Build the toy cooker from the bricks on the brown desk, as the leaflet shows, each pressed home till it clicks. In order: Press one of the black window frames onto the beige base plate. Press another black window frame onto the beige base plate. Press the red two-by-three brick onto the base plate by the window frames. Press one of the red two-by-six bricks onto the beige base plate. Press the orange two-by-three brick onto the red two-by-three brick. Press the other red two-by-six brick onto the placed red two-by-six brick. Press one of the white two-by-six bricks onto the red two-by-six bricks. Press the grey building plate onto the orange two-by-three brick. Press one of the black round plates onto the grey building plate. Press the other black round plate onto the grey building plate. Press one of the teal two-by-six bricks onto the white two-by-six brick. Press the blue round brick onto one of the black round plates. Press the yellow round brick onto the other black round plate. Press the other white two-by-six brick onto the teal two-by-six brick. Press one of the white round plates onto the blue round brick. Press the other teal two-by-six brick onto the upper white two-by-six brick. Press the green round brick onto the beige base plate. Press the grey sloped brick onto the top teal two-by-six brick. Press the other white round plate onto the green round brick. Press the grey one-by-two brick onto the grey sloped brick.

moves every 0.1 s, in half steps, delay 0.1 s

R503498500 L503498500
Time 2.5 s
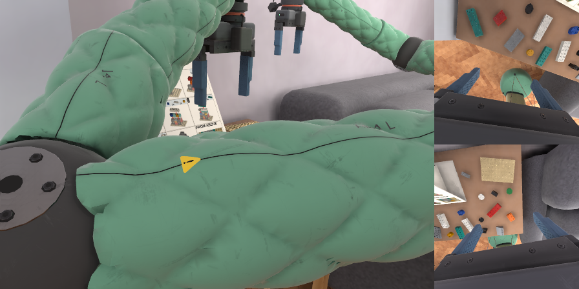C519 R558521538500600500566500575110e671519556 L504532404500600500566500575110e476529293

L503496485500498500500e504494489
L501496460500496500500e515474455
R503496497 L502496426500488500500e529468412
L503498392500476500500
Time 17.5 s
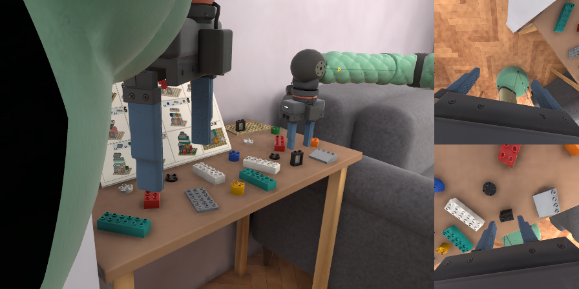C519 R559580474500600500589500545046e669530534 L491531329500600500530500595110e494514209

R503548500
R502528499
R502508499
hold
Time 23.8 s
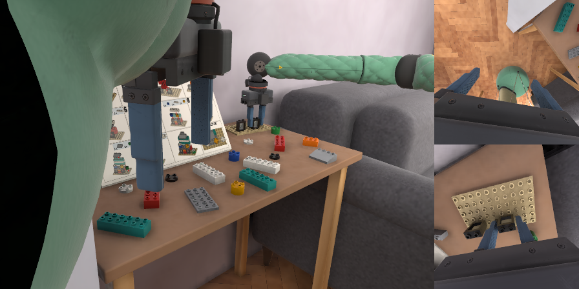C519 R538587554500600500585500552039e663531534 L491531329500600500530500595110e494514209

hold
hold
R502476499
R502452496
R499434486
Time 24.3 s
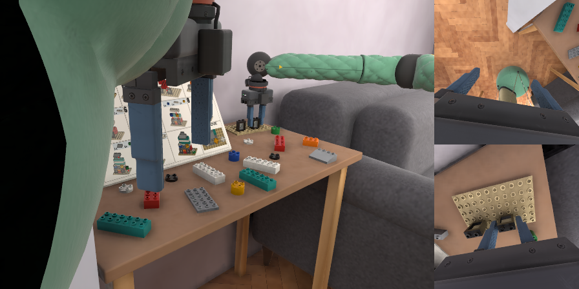C519 R538586554500600500585500552039e663531534 L491531329500600500530500595110e495514209

R493434469500498500500
R480446434500492500500
R469464401500486500523
R463482378500476500500e452494498
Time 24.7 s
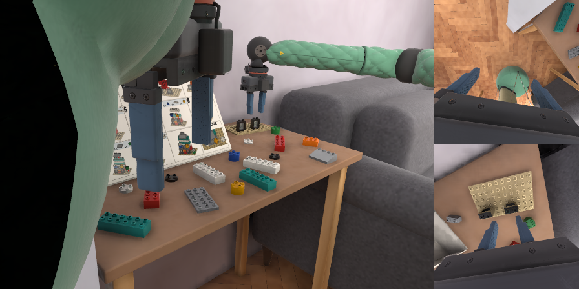C519 R536573547500600500584500554039e662527534 L491531329500600500530500595110e495514208

R462490374500472500500
R461494372500468500500
R462496374497468500500
R461496372497468500500
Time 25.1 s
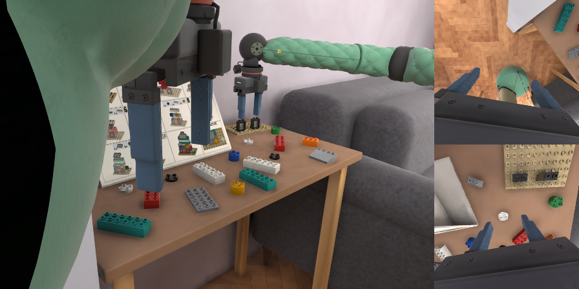C519 R528571521500600501572499569062e653526534 L491531329501600500530500595110e494514209

R459496373500468500500
R458498375500468500500e418504484
R454498373500466500500e410498481
R451496375498466501500
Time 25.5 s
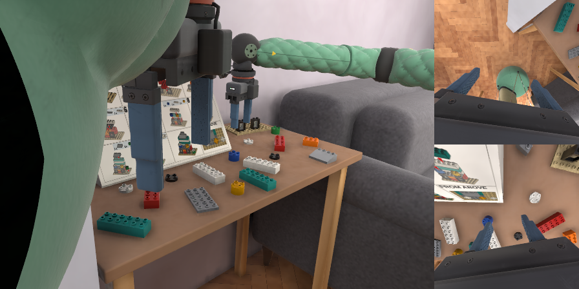C519 R519571495500600501554499584062e639527532 L491531329500600500530500595110e494514209

R447496378497468500500
R440496379499468498500
R436498382500466500500
R433498385498466501500
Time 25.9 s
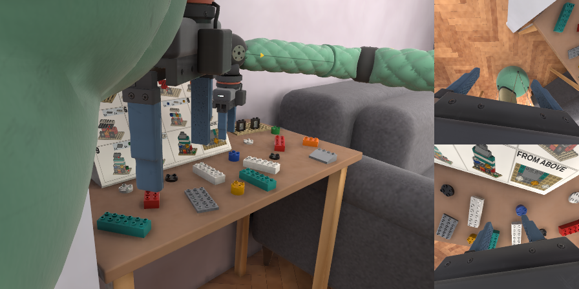C519 R507571469501600500532499595062e619526526 L491531329500600500530500595110e494515209

R429496390498468501500
R424496394500468500500
R420496395500468500500
R419496396498470501500
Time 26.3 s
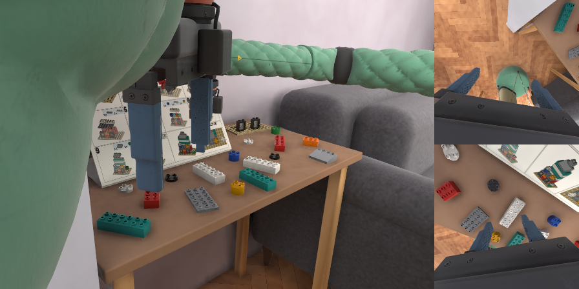C519 R491571445501600500508500600062e596526514 L491531329500600500530500595110e494515209

R417498397500472503500
R422506404500478503500
R433518418501486502500
R456532443
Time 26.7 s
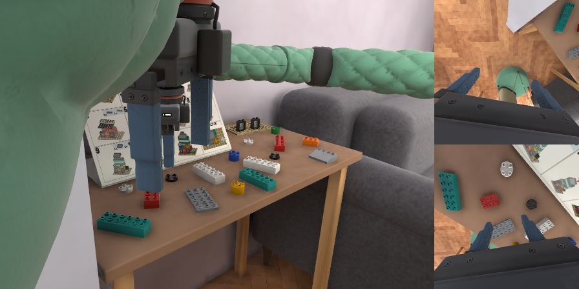C519 R474571424501600500489500599062e575526499 L491531329500600500530500595110e493515210

R479536474500498503500
R496524495
R502506499498500501500
R503498500
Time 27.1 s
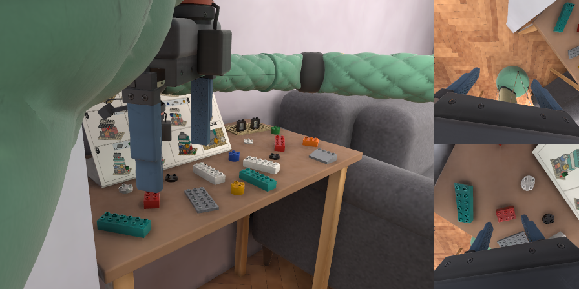C519 R467578416500600500485500599062e568529492 L491531329500600500530500595110e493515210

hold
R503500500
R503510500
R503524500
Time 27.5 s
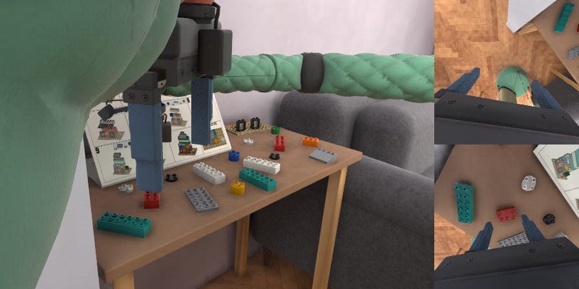C519 R467579416500600500485500599062e568529492 L491531329500600500530500595110e493515210

R503536500500502500500
R504542499
R503538497
R503530497
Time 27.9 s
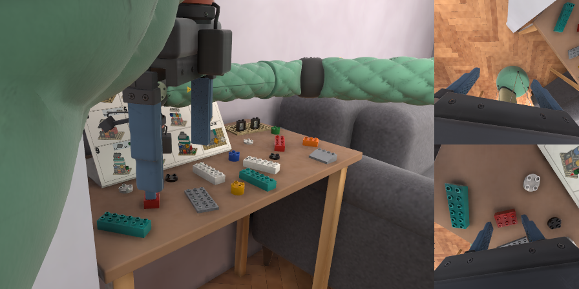C519 R467586416500600500486500599062e568533492 L491531329500600500530500595110e493515210

R503514500
hold
hold
hold
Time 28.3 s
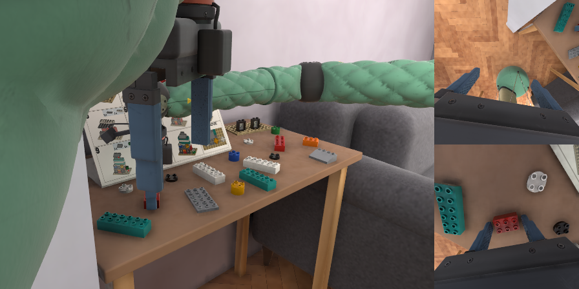C519 R467590416500600500486500599062e568535492 L491531329500600500530500595110e493515210

R500496500501500502460
R500496500501500502460
R503496500500500500460
R503498500500500500460
R503498500500500500490
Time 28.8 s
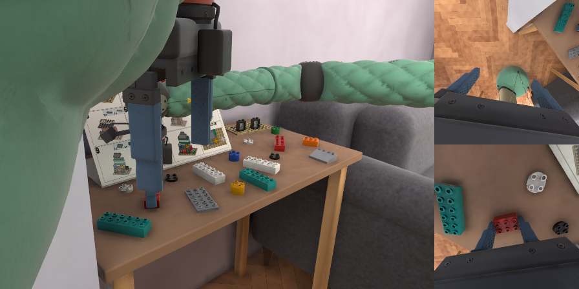C519 R467590416500600500486500599046e568535492 L491531329500600500530500595110e493515210

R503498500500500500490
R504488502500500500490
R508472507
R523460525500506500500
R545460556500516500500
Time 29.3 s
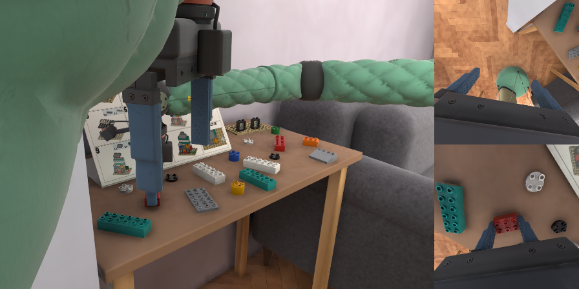C519 R468588416500600501486499599046e569534492 L491531329500600500530500595110e493515210

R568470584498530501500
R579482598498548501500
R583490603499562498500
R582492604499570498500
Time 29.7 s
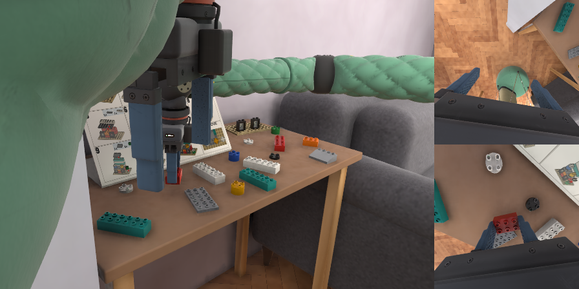C519 R480582432499600500507500600047e583531505 L491531329500600500530500595110e493515210

R581492604499572498500
R584492604500574500500
R584492604502574499500
R583490603500572497500
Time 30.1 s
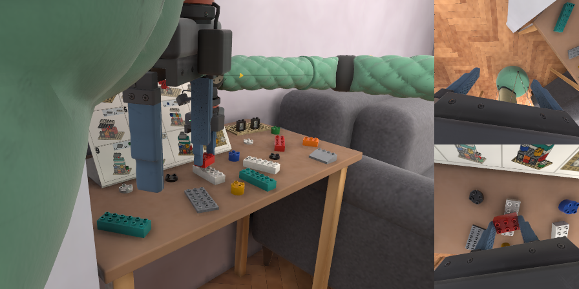C519 R497581453499600500556501583046e605532519 L491531329500600500530500595110e494515209

R583490605499574498500
R580492602500572500500
R583492605500574500500
R581492604500572500500
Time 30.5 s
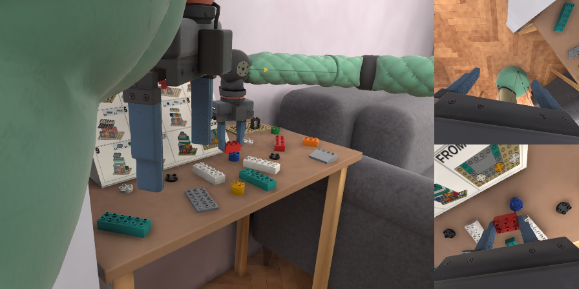C519 R514580475500600500591500542046e628532529 L491531329500600500530500595110e494515209

R578490609500574500500
R573490613500574500500
R564488618502574499500e580490510
R552488618502572499500e568486507
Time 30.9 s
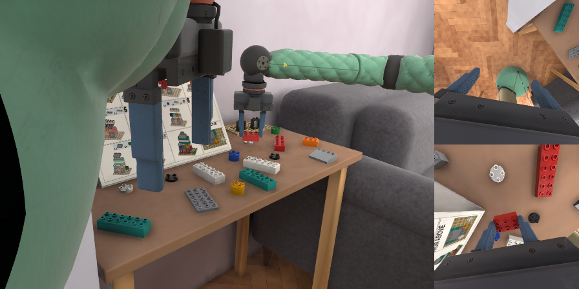C519 R530578498500600500599500490046e651532533 L491531329500600500530500595110e494515209

R536484620500572500500
R518486621500570500500
R498482622500566500500
R479482620503560500500
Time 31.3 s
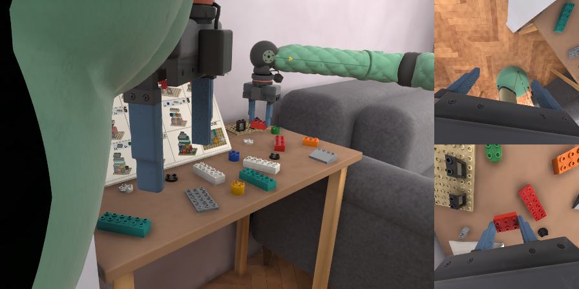C519 R537576523500600499581500441046e663530534 L491531329500600500530500595110e494515209

R467484614503548500500
R464488609503534500500
R473502584501518502500
R484516547
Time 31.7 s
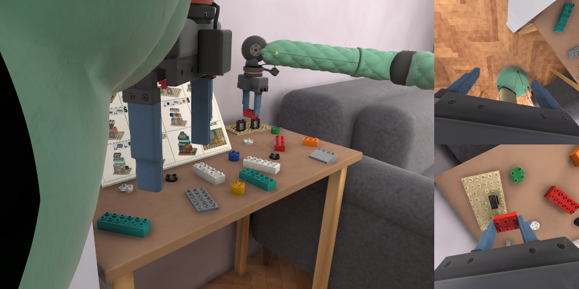C519 R532573547501600499555499416046e657529534 L491531329500600500530500595110e494515209

R495520517
hold
hold
R502496499500500500500
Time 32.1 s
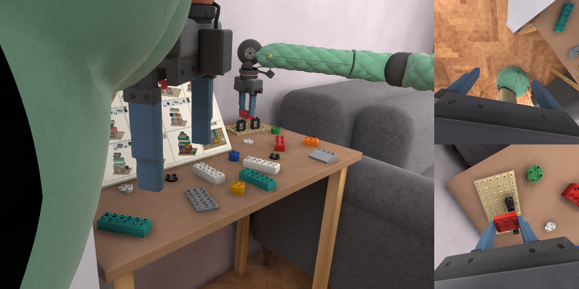C519 R529577554500600500552500415046e654530534 L491531329500600500530500595110e494515209

R500498500
hold
hold
hold
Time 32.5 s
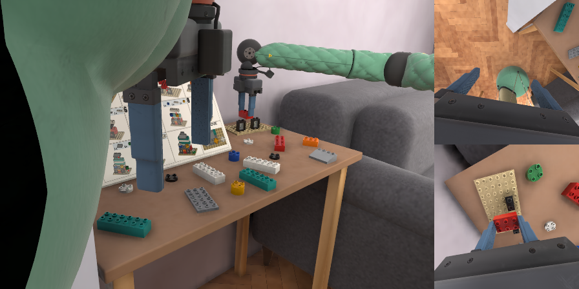C519 R529577554500600500552500415046e654530534 L491531329500600500530500595110e494515209

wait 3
R503492500
R504490502
R504490502
hold
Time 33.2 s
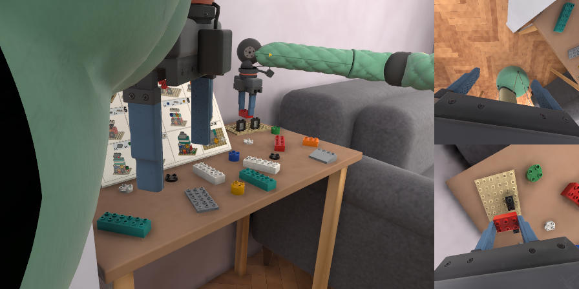C519 R529576554500600500552500415046e654530534 L491531329500600500530500595110e494515209

hold
hold
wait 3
R502504499494500512500
R502508499488500520500
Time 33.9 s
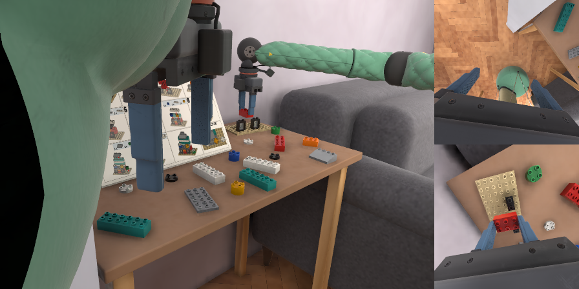C519 R529576554499600500552500415046e654529534 L491531329500600500530500595110e494515209

R504512502490502516500
R503508500
R503504500
R506500501
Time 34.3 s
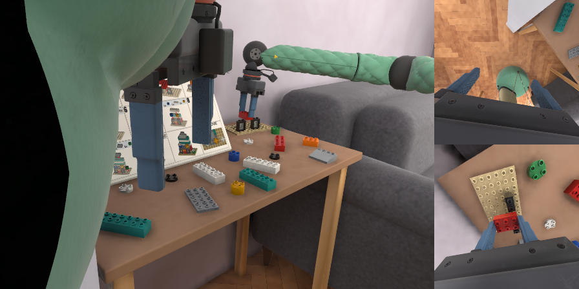C519 R529578554490599494552500414046e659533534 L491531329500600500530500595110e494515209

R506500501503498495500
R503500500505498491500
R500502500508500488500
R502506499508502488500
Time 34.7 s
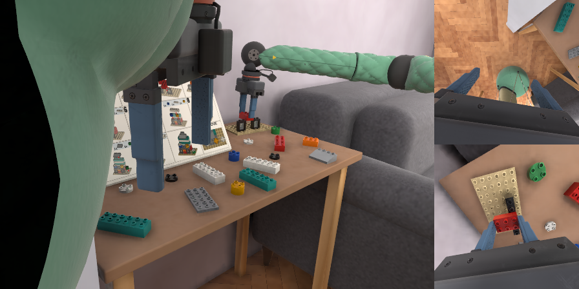C519 R530579554495600497552500415046e657532534 L491531329500600500530500595110e494515209

R502518499
R503530500
R503532500
R503524500
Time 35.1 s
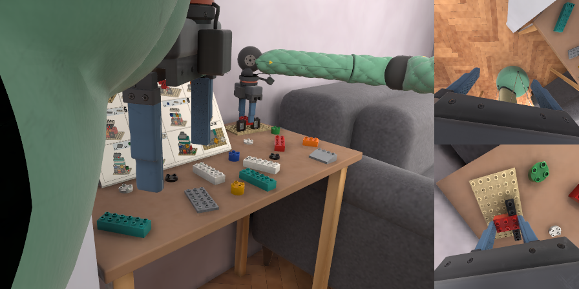C519 R530584554499600500552500414046e655533534 L491531329500600500530500595110e494515209

R503514500
R503510500e489500499
R503512500e486504499
R503516500499500498500e487508497
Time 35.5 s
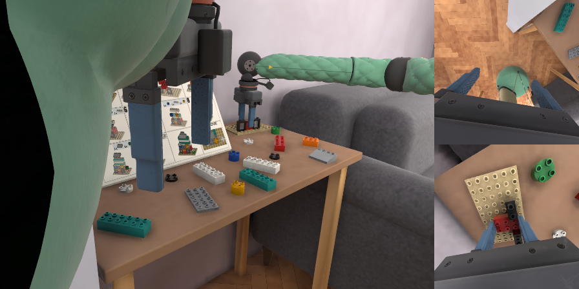C519 R529587554499600500552500414046e655534533 L491531329500600500530500595110e494515209

R503522500
R503526500
hold
hold
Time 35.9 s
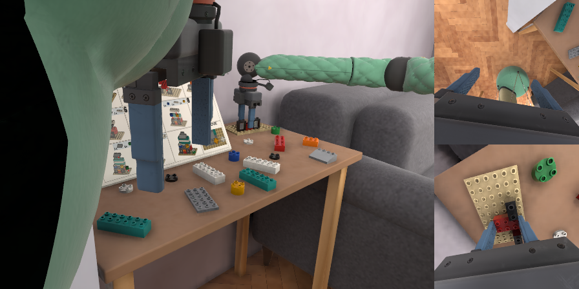C519 R529588554500600500552500415046e654534533 L491531329500600500530500595110e494514209

R503512500
R503504500500500500500
R503500500
R502498499500500500514
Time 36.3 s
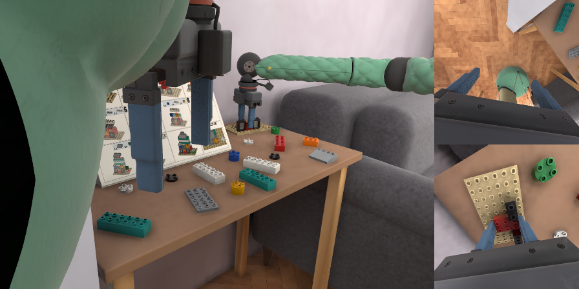C519 R529588554500600500552500415046e654534533 L491531329501600500530500595110e494515209

R503498497500500500509
hold
hold
R503496500
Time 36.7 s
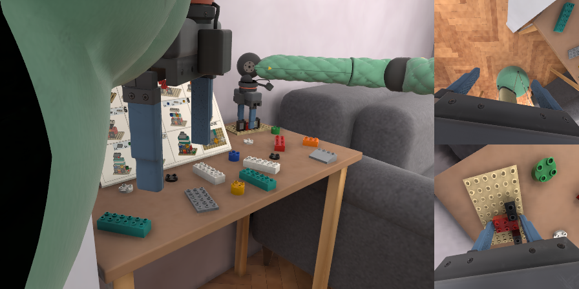C519 R529588554500600500552500415055e655534533 L491531329500600500530500595110e494514209

hold
hold
R503476500500500500540
R503454497498502501540
R508442488498506504540
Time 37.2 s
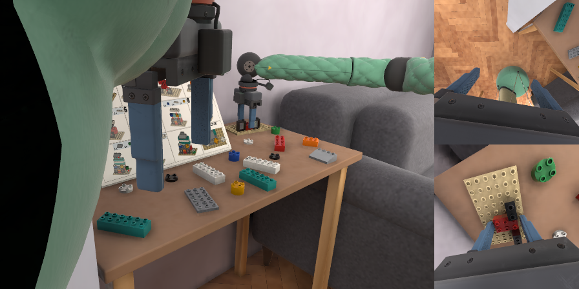C519 R529587554500600500552500415059e655533533 L491531329500600500530500595110e495514209

R514450476498510507529
R526456459494522512500
R535464441491532518500
R547474421490540523500
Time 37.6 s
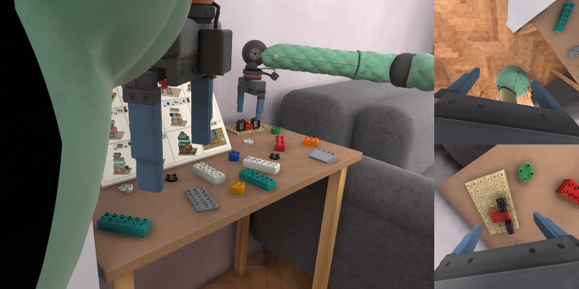C519 R532576549495600498544500410110e660531534 L491531329501600500530500595110e495514209

R553482406491546528500
R561490397492554532500
R564496392495556535500e614508485
R561504397497550531500
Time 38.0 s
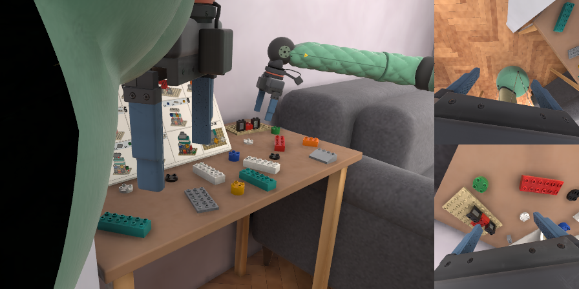C519 R542572531475597498512501401110e682533533 L491531329500600500530500595110e495514208

R552510412499538524500
R535522441499524514500
R519530472
R508522491498502501500
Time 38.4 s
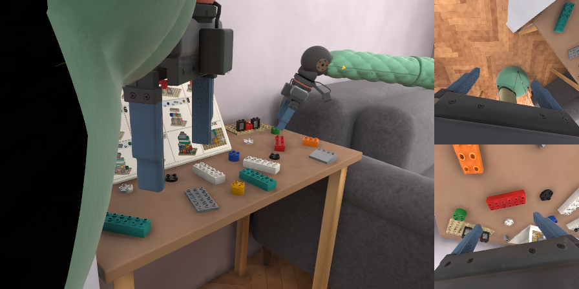C519 R552574513459591507484501401110e699534530 L491531329500600500530500595110e494515209

hold
hold
R502498499
hold
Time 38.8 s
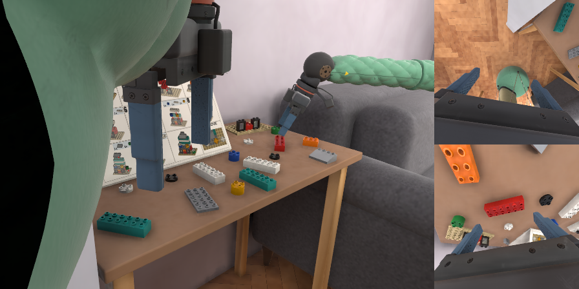C519 R553577512458591507482500402110e700535529 L491531329500600500530500595110e494515209

hold
hold
R500500500
hold
R502498499
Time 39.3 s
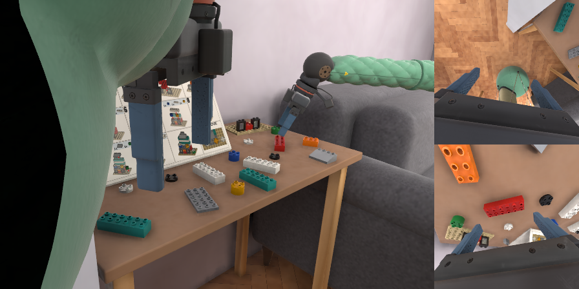C519 R553578512458591507483500402110e700535530 L491531329500600500530500595110e494515209

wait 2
R501520502
R501544502
R501554502
R501546502501500502500
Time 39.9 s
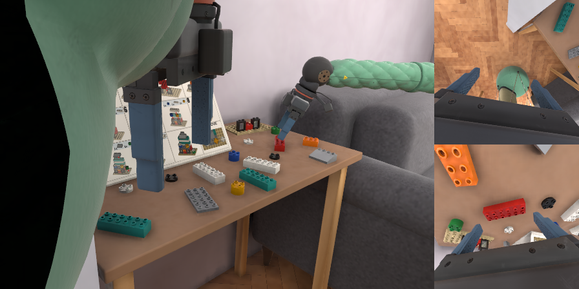C519 R553582512459591507483500402110e700537529 L491531329500600500530500595110e494515209

R502528499
hold
hold
hold
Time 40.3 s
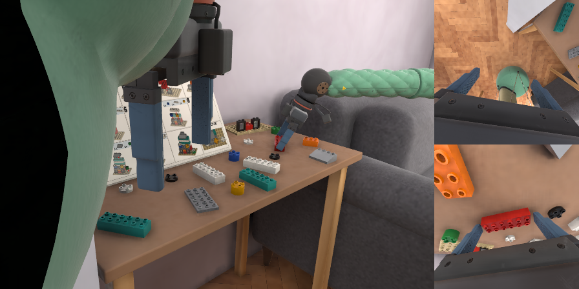C519 R553589512458590508483500402110e700540529 L491531329500600500530500595110e494515209

hold
hold
R503496500
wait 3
R503498500500500500460
R503498500500500500460
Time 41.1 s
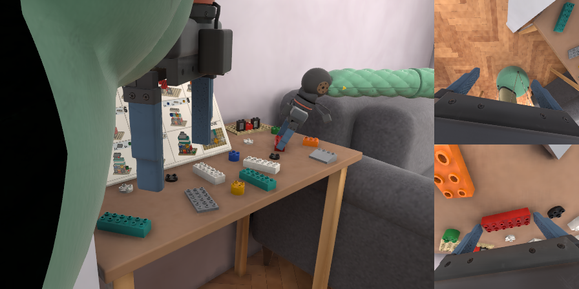C519 R553589512458590508483500402110e700540529 L491531329500600500530500595110e494515209

R503498500500500500460
R502498499500500500460
R502498499500500500490
R502498499500500500490
R501488502500500500490e494494502
R501472502e493488503
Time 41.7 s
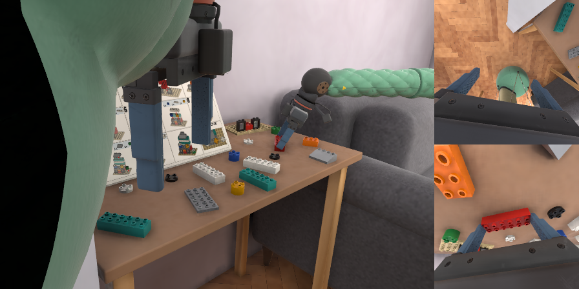C519 R553589512458591508483500402094e700540529 L491531329500600500530500595110e494515209

R496458511500504500500e488488504
R488452523500512500500e478488508
R477452542500522500500
R468462556500530500500
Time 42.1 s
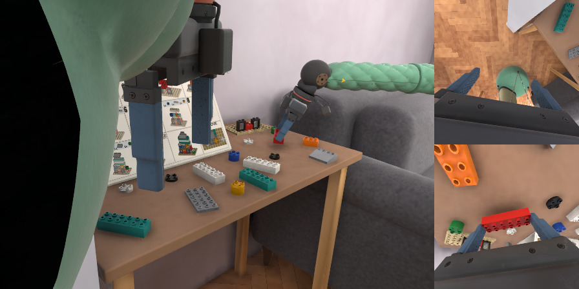C519 R552582515459591509479500402094e699536530 L491531329500600500530500595110e494514209

R458468572501538502500
R451474589501546502500
R445480601501550502500
R440484607500554500500e411502510
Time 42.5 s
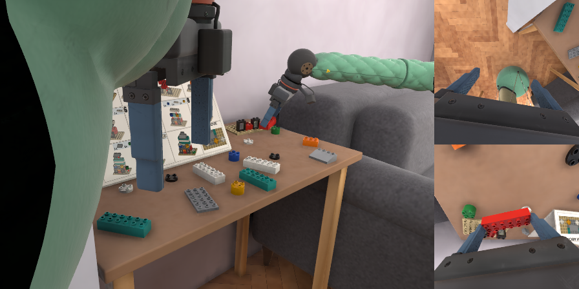C519 R543575529462591519454500411094e689536532 L491531329500600500530500595110e494515209

R442490606502554499500e407500509
R443494605503554500500e407500506
R451504591503546500500
R460512574501532502500
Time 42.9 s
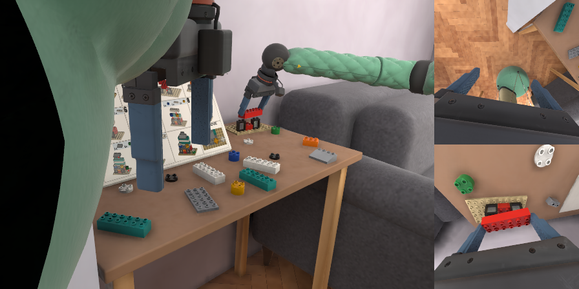C519 R531574551473591531424500435094e672536534 L491531329500600500530500595110e494514209

R473522550501518502500
R489528527503508500500
R498524510
hold
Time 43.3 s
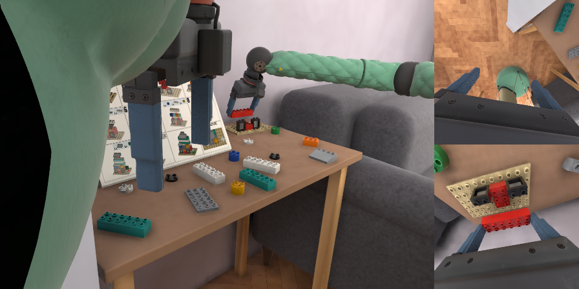C519 R524578563478591536415500448094e662538533 L491531329500600500530500595110e494514209

hold
hold
hold
hold
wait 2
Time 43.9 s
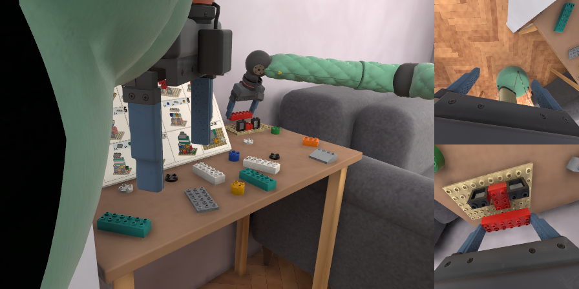C519 R524580563478591536415500448094e662538533 L491531329500600500530500595110e495514208

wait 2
R501508502
R501516504
R501516504
R501510502
R503510497
